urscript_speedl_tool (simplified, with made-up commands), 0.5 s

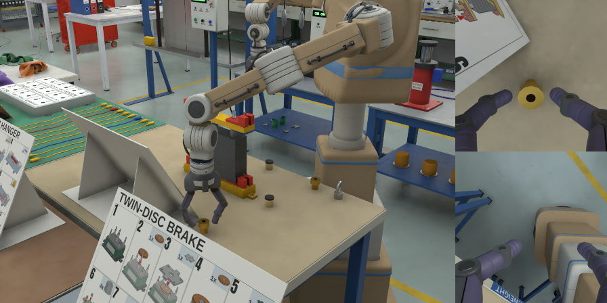R 115 564 1874, 0 100 0, 100 0 -5, 64, tips 0 -19 146, 0 62 147. L -68 674 1083, 0 100 0, 97 0 26, 42, tips 0 30 146, 0 -29 146. Base. Camera 1510, 0 40 91, 100 1 0

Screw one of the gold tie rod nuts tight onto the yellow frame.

right: speedl(in_tool([0.000, 0.000, 0.000, 0.00, 0.00, 0.00]), a=5)
right: rq_move(125)
right: set_thumb([0.000, 0.000, 0.000])
right: set_index([0.000, 0.000, 0.000])
left: speedl(in_tool([0.000, 0.000, 0.000, 0.00, 0.00, 0.00]), a=5)
left: rq_move(210)
left: set_thumb([0.000, -0.014, 0.000])
left: set_index([0.000, 0.012, 0.000])
set_base([0.000, 0.000, 0.000])
